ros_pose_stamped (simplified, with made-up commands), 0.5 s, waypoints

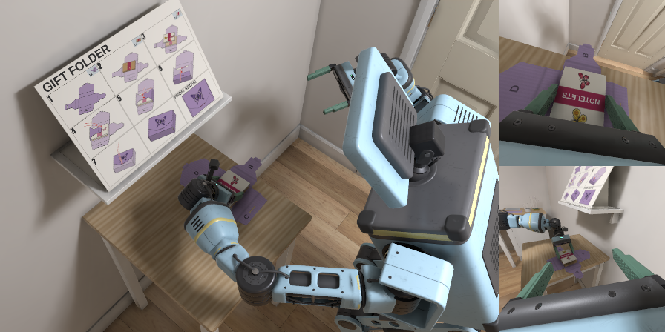R 456 -235 268, 70 69 -20, 71 -64 28, 110. L 622 57 44, -14 -70 -70, -98 20 -1, 87. Base. Camera 253 774 1311, 22 -53 -82, -91 -42 2
right_pose: {position: {x: 0.4562, y: -0.2346, z: 0.2681}, orientation: {x: -0.666, y: -0.393, z: -0.615, w: 0.154}}
right_gripper: {position: 0.1100}
left_pose: {position: {x: 0.6224, y: 0.0566, z: 0.0435}, orientation: {x: 0.584, y: -0.715, z: 0.246, w: 0.296}}
left_gripper: {position: 0.0873}
base: {forward: 0.0000, left: 0.0000, turn_left: 0.000}

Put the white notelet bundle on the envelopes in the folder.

right_pose: {position: {x: 0.4558, y: -0.2344, z: 0.2687}, orientation: {x: -0.666, y: -0.393, z: -0.615, w: 0.154}}
left_pose: {position: {x: 0.6261, y: 0.0558, z: 0.0389}, orientation: {x: 0.585, y: -0.715, z: 0.248, w: 0.292}}
left_gripper: {position: 0.0838}
base: {forward: -0.0001, left: 0.0001, turn_left: 0.000}
